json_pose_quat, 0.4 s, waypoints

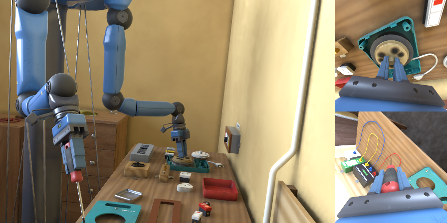R 520 -377 222, 54 -20 -82, -81 14 -57, 33. L 315 474 61, 26 0 -97, 0 100 0, 17. Base. Camera 1152 -934 489, -55 82 -14, 82 57 9
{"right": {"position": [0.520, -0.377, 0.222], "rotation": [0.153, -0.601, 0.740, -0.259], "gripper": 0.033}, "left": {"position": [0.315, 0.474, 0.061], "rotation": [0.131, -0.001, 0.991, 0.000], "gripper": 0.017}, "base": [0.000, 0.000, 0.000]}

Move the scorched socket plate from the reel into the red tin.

{"right": {"position": [0.519, -0.377, 0.222], "gripper": 0.000}, "left": {"position": [0.318, 0.472, 0.091], "gripper": 0.000}}
